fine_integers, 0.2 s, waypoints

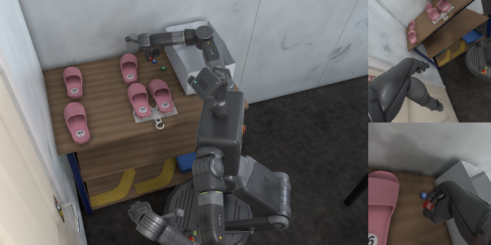R 484 -560 90, 1 0 -100, -11 -99 0, 21, tips 16 30 124, 22 66 125, 3 68 126, -12 60 122, -28 63 110. L 240 451 215, -1 2 -100, -56 83 2, 96, tips 15 11 123, 21 -105 125, 4 -104 125, -13 -105 121, -28 -103 103. Base. Camera 66 992 1487, 8 -63 -78, -98 -18 5
48360,-56017,8962,31351,-1802,167,2107,1561,3048,12378,2153,6553,12522,325,6758,12561,-1247,6042,12194,-2800,6298,10955,23958,45135,21494,9094,-30002,-359,9600,1509,1091,12312,2107,-10462,12460,364,-10448,12516,-1288,-10474,12114,-2783,-10321,10286,0,0,0

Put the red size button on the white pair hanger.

46458,-50848,10730,31369,-2234,28,637,1727,5442,11452,2053,5159,12073,425,5702,12165,-1246,6022,12189,-2793,6294,10956,23961,45139,21491,9094,-30001,-341,9600,1501,1100,12308,2112,-10460,12471,369,-10454,12511,-1294,-10478,12110,-2783,-10345,10315,0,-5,1
